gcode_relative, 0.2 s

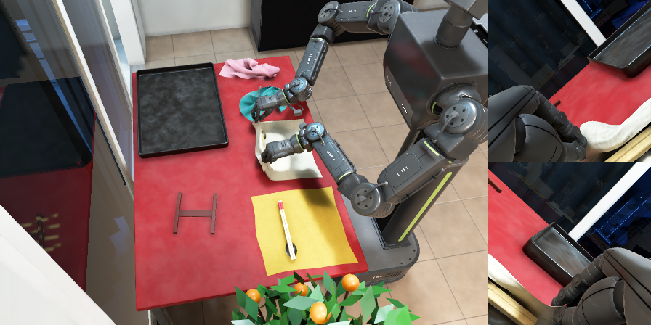R 485 -247 47, 41 0 -91, 91 0 41, 0, tips 12 31 105, 21 40 105, 5 41 106, -8 36 47, -18 35 43. L 486 -52 54, 40 -3 -92, -92 1 -40, 0, tips 13 -32 105, 20 -38 104, 6 -42 106, -8 -36 47, -18 -35 43. Base. Camera 705 749 1161, -10 -58 -81, -99 16 1

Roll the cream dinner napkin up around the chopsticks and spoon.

T1 G91 G1 X-8.2 Y0.0 Z-1.4 A0.0 B-2.9 C0.1 S0.0
T2 G91 G1 X-8.6 Y2.1 Z-0.6 A0.4 B-3.2 C0.3 S0.0
